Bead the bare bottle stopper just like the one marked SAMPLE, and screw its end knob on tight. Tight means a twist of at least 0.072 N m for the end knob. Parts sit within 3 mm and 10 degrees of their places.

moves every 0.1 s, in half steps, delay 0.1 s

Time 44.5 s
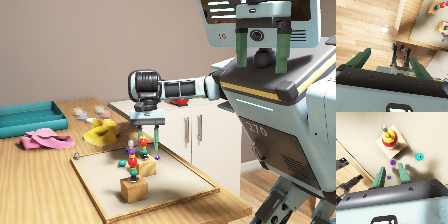C514 R484597501500597477400500499035e480562589 L549523423500600500456500590110e617491398

R499542493e501450509
R499538493e500464500
R498526495e500474496
R499514497e500484500
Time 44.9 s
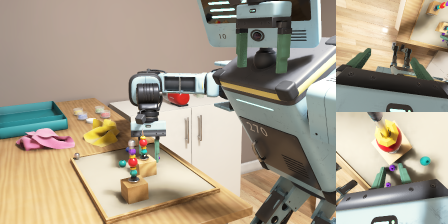C514 R483605499500597477400499499035e480553589 L549523423500600500456500590110e617491398

hold
hold
hold
hold
R500500500500500500475
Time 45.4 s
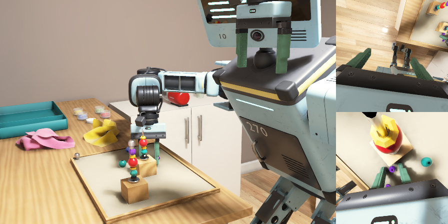C514 R483606499500597477400499499035e480553589 L549523423500600500456500590110e617491398

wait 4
R500500500500500500492
hold
hold
R500478504e500520504
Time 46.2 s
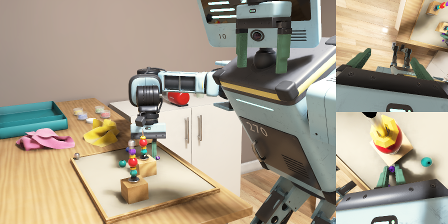C514 R483606499500597477400499499018e480553589 L549523423500600500456500590110e617491398

R501452507e500542500
R502430510e499534497
R501418507e498498490
R499418497500518500500
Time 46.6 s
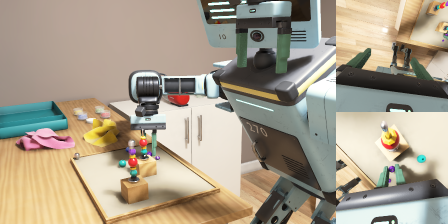C514 R484594501500597477400499499018e480558589 L549523423500600500456500590110e617491398

R495422485501546498500
R494428473501568498500
R491428466502578501500
R490428461502582501500
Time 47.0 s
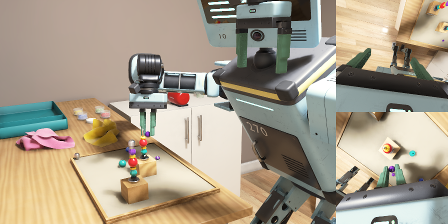C514 R483577497492597479407500536018e478548580 L549523423500600500456500590110e617491398

R489428459500584500500e504422441
R490444461497578501500e511418448
R494468467499570502500e511440453
R497498477500548500500e510460472
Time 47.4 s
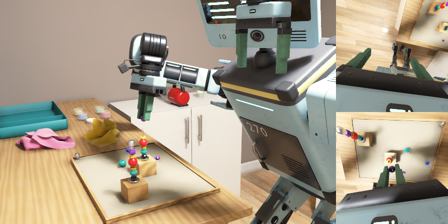C514 R481564489481597487443500582018e480533567 L549523423500600500456500590110e617491398

R497526488498520499500e504486495
R497528497
R500514500500500500500
R500504500
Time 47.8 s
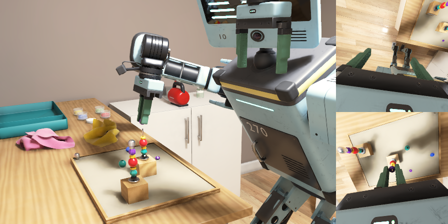C514 R480568486480597490457501590018e480531567 L549523423500600500456500590110e617491398

hold
R500500500
R500502500
R500506500
